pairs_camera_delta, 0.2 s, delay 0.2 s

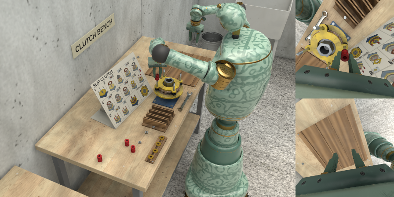R 323 -412 2175, 1 78 63, 81 37 -46, 43. L 58 -142 1897, 0 78 63, -100 6 -7, 23. Base. Camera 1273, -1 -78 -63

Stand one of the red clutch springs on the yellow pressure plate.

R: position x=+0 y=+0 z=+0 | L: position x=+1 y=+33 z=+26 grip=-23 | base forward=+0 left=+0 turn_left=+0.0
